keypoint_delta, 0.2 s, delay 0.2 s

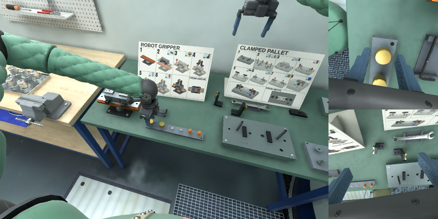R 367 298 685, 0 100 0, 99 0 -15, 110. L -71 637 463, 0 100 -1, 36 1 93, 42. Base. Head 8 49. Camera 1545, 0 76 64, 100 0 0

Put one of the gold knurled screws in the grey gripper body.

R500500500 L500509500501501501501501501 B500500500 E500500
